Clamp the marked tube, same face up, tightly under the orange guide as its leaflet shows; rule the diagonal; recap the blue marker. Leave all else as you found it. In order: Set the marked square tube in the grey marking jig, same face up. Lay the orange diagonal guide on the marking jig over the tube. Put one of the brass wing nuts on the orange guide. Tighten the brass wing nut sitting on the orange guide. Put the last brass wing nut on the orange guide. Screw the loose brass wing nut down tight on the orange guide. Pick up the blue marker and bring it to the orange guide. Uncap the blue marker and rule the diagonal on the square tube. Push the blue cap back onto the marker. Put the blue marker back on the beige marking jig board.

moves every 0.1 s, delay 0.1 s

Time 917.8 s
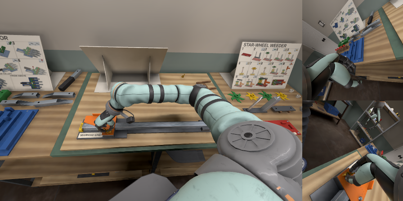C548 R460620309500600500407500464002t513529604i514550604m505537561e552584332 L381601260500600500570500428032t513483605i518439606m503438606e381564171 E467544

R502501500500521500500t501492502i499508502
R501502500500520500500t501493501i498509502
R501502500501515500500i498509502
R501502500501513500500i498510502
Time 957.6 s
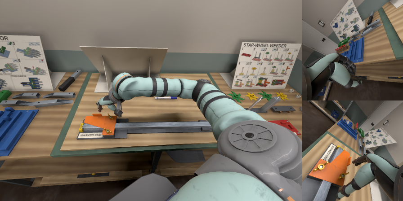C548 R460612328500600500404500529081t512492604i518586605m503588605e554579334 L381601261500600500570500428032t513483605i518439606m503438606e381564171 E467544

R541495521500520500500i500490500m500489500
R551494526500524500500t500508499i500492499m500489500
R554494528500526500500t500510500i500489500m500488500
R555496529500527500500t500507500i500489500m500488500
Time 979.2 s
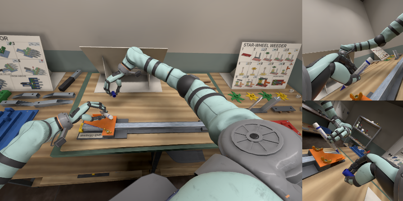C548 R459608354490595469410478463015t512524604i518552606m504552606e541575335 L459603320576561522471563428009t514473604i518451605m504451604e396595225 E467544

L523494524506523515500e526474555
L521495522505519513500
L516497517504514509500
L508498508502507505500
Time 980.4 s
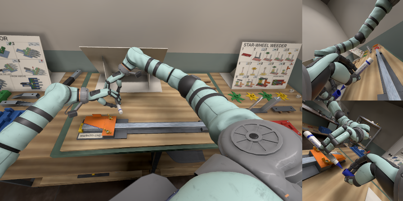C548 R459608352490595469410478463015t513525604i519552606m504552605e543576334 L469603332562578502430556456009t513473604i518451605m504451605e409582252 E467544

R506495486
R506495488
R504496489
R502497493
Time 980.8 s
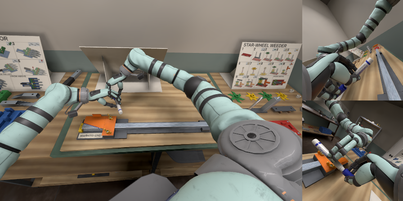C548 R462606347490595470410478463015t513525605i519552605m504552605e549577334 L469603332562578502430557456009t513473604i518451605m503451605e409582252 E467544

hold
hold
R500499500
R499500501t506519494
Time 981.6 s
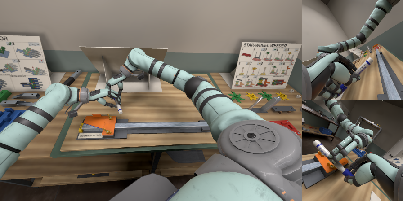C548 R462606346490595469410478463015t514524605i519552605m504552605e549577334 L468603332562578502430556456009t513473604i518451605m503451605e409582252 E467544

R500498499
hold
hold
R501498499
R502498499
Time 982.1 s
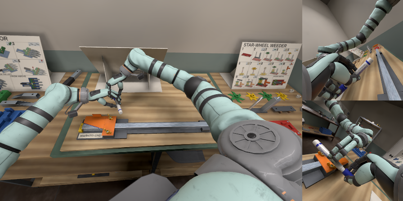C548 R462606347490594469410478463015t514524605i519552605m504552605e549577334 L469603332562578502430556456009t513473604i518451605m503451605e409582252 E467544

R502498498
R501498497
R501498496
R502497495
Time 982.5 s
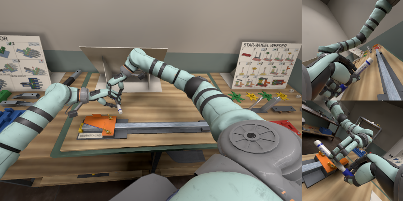C548 R463606346490595469410478463015t514524605i519552605m504552605e549577334 L469603332562578502430556456009t513473604i518451605m503451605e409582252 E467544

hold
Rt501519493m500494497
hold
hold
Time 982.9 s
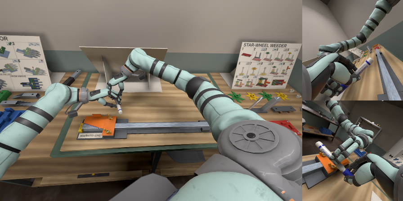C548 R463606346490594469410478463015t514525605i519552605m504552605e550577334 L469603332562578502430556456009t513473604i518451605m503451605e409582252 E467544

R500498497t502523491i498486495m500493497
R501498495t502524491m500492497
R502497494i498485495
R503497493
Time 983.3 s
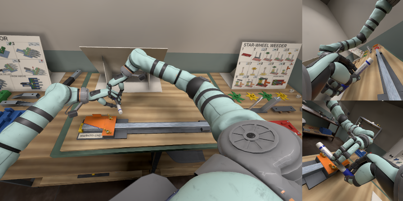C548 R463606345490594469410478463014t514525604i518552606m503552605e551577334 L469603332562578502430556456009t513473604i518451605m503451605e409582252 E467544

R502497493
R502496493
R502497494
L498499499
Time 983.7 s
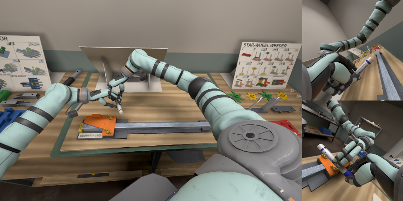C548 R464605343490595469410478463014t511525604i517552606m503553605e553577334 L469603332562578502430557456009t514473604i518451605m504451605e409582252 E467544

R500498498 Lt498484494m500508496
R498499502
R497500504
R497500505
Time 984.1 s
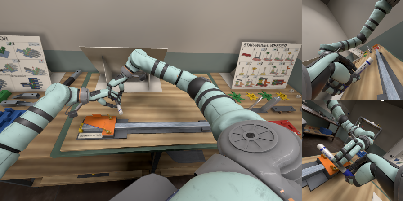C548 R464606344490594469410478463014t512525604i517552606m503552605e552577334 L469603332562578502430557456009t513473604i518451605m503451605e409582252 E467544

R499499502
R500498498
hold
hold
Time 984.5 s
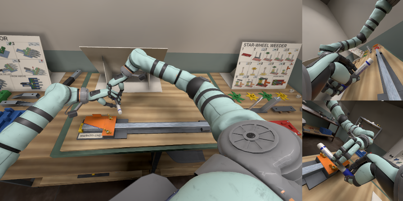C548 R463606345490594469410478463014t513525604i517552606m503552605e551577334 L468603332562578502430556456009t512473604i518451605m503451605e409582252 E467544

hold
Rt502522491 Lt501487496i499507497m501506497
Rt502520493i500486495m500493497 Lt500496499i500502499m500502499
Rt502519493i500487495 Lt500501500i500499500m500499500
Rt501518494i499488496 Lt500501500i500499500m500499500
Rt501517494m501494497 Lt500502500i500498500m500498500
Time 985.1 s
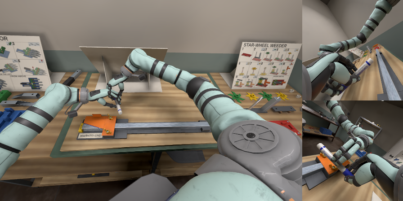C548 R463606345490594469410478463015t514525604i519552606m503552605e551577334 L468603332562578502430556456012t512475604i518450605m503450605e409582252 E467544

Ri499489496 Lt500502500i500497500m500498500
Lt500505500i500493500m500493500
Rt501516495 Lt501509500i500489500m500489500
hold
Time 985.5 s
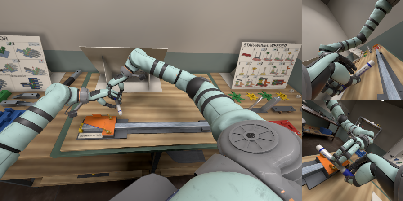C548 R463606345490594469410478463015t513525604i518552606m504552605e551577334 L468603332562578502430556456020t511478604i518446605m503446605e409582252 E467544

Lt501505500
Ri499490497 Li500497500
hold
Lm501499500
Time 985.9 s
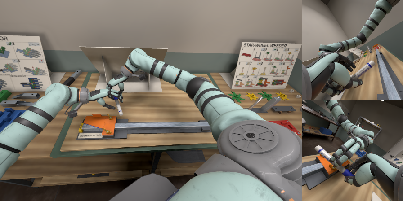C548 R463606345490594469410478463015t513524604i518552606m504552605e551577334 L468603332562578502430556456033t512484604i518438605m503438605e409582252 E467544

hold
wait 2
L499497498
L493490498e501502500
R502498499500501500500 L487482498e499501499
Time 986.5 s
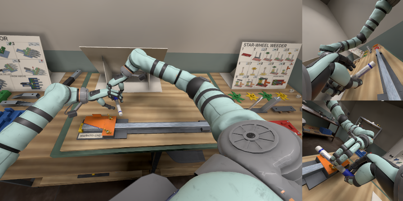C548 R463606345490594469410478463015t513524604i518552606m504552605e551577334 L468603332562578502430556456035t512485604i518437605m504437605e409582252 E467544

R509498501500506499500 L482482496
R517499504501513497500 L479484493
R527499507502522495500 L478488490
R534499510501528495500 L477491489
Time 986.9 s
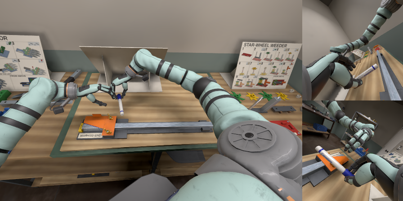C549 R469606346489595471405481476015t513524604i518552606m504552605e557576334 L460595330562578503430556456035t512485604i518437605m504437605e406581250 E467544

R537499511501530495500t502516495i499490496m500495498 L476493488e493504491
R538500511502530494500 L476494488
R537500511502530494500 L475495488
R536501511501530494500 L475495488
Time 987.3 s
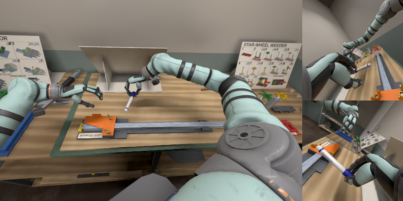C548 R485606352485597480403490521015t513524604i518552606m504552605e579570330 L449593326562578503430556456035t512485604i518437605m504437605e401582245 E467544

R536503511501530493500 L474496488
R538505512502530493500 L475496488e495503493
R542508513502530494500 L472496487e497505493
R547511515502530494500 L469497486e496504492
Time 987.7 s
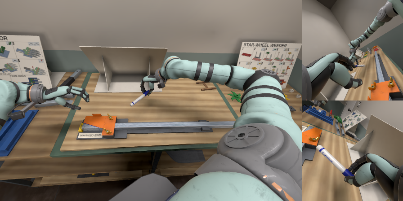C548 R501609359487599489422497562015t513524604i518552605m504552605e593559324 L438592321562578503430557456035t512485604i518437605m504437605e397582241 E467544

R551515516502529494500 L466498484e493500491
R553519517502529494500 L464499484e494499492
R552520517502529494500 L465500484e495499494
R550520517501528493500 L467500485e496499495
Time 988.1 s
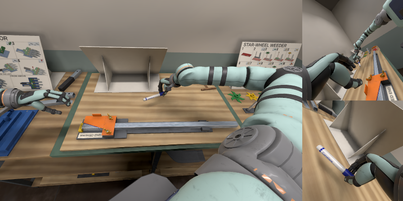C548 R524616367492600496455500590015t513524604i518552605m504552605e602552318 L422591315562578503431557456035t512485604i518437605m504437605e394583236 E467544

R541517514501523494500 L473500487e498499498
R530512510502517496500 L481500491e499498499
R516505504501510498500 L490499494
R505501500 L497498497
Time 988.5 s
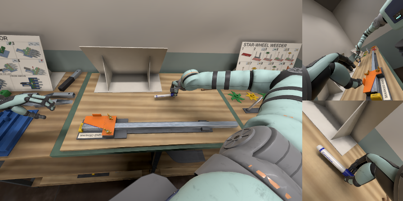C548 R540623373498600499485500599015t513524604i518552605m504552605e604551315 L412592310562578503431557456035t512485604i518437605m504437605e393583234 E467544

hold
R500498499
R500499499
R500506499500501502500
R500512499500502504500
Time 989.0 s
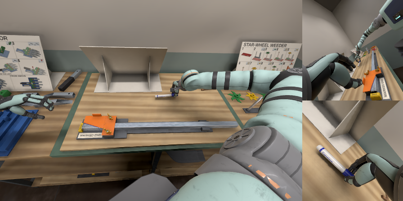C548 R540624373498600499486501599015t513524604i518552605m504552605e604551315 L412592310562578502430557456035t512485604i518437605m504437605e392583234 E467544

R499512499500502504500
R500509499
R500504499
Rt501512497i500492498m500497499
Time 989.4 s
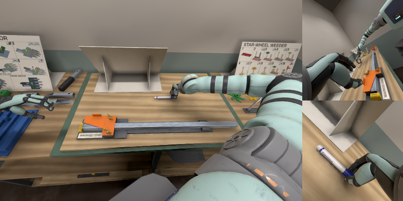C548 R540629373493600499489500599015t513524604i518552605m504552605e605556315 L412592310562578502430556456035t512485604i518437605m504437605e392583234 E467544

Rt500504499i500497499m500499499
Rt500499500i500501500m500501500
Rt500499500i500501500m500501500
Rt500498500i500502500m500502500
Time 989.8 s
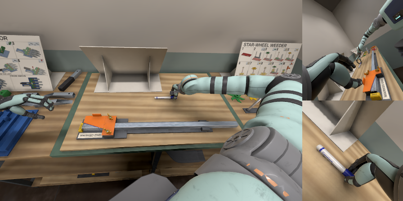C548 R540630373493600499488500599018t513523605i518553606m504553605e605556315 L412592310562578502430556456035t512485604i518437605m504437605e392583234 E467544

Rt500498500i500502500m500503500
Rt500495500i500507500m500506500
Rt500494500i500508500m500507500
Rt500496500
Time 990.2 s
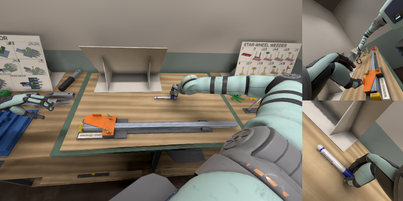C548 R540630373493600499488500599025t513520605i518557606m504557605e605556315 L412592310562578502430556456035t512485604i518437605m504437605e392583234 E467544

hold
Ri500501500
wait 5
R500497499
R500487499
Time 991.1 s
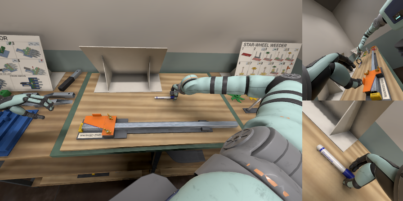C548 R540630373493600499488500599033t513517605i518562606m504561605e605556315 L412592310562578502430556456035t512485604i518437605m504437605e392583234 E467544

R500476498
R499469497
R499465496
R500460492
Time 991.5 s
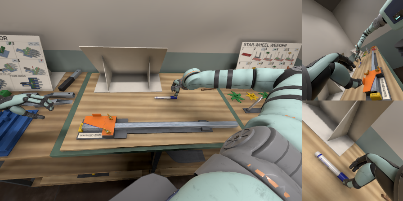C548 R540619373493600499488500599033t513517605i518562606m504561605e605549314 L412592310562578502430557456035t512485604i518437605m504437605e392583234 E467544

R501457489
R501462489
R500470490
R500483494
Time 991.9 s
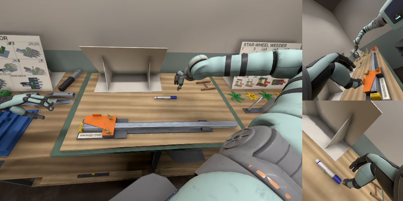C548 R540603369494600500488500599033t513517605i518562606m504561605e606533310 L412592310562578502430557456035t512485604i518437605m504437605e392583234 E467544

hold
L500499499
hold
hold
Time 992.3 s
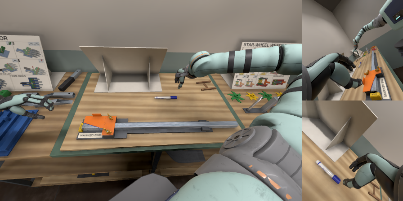C548 R540601368494600499488500599033t513517605i518562606m504561605e605530309 L412592310562578502430557456035t512485604i518437605m504437605e392583234 E467544

hold
hold
hold
hold
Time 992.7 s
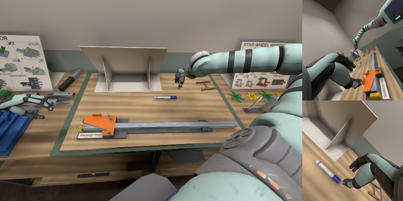C548 R540601369494600499488500599033t513517605i518562606m504561605e605530309 L412592310562578502430557456035t512485604i518437605m504437605e392583234 E467544

hold
hold
hold
hold
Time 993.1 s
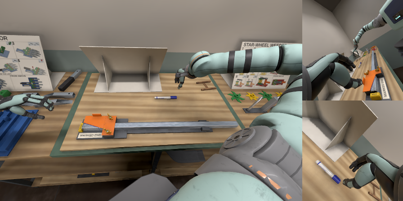C548 R540601369494600499488500599033t513517605i518562606m504561605e605530309 L412592310562578502430556456035t512485604i518437605m504437605e392583234 E467544

done
